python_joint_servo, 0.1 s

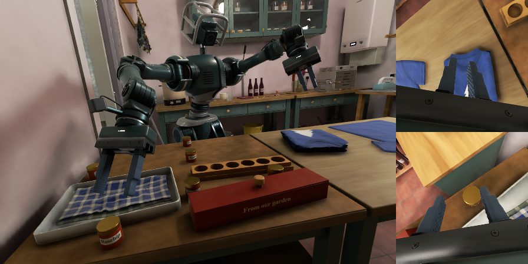R joints 98 66 -122 54 -107 44 -122, 547 -708 929, 39 -52 -76, -81 -59 -1, 57. L joints 105 2 -100 58 -87 67 -18, 631 -48 1066, 43 -19 -88, -88 -30 -36, 18. Torso joints 385. Base. Camera 888 -768 1105, -76 60 -26, 64 77 -8
right.servo_j([1.718, 1.145, -2.136, 0.940, -1.865, 0.765, -2.133])
right.gripper.move(0.057)
left.servo_j([1.840, 0.043, -1.743, 1.005, -1.515, 1.164, -0.317])
left.gripper.move(0.018)
torso.move(0.385)
base.move(0.000, 0.000, 0.000)

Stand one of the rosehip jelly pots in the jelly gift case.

right.servo_j([1.637, 1.134, -2.131, 0.858, -1.828, 0.670, -2.190])
base.move(0.000, 0.000, -0.001)
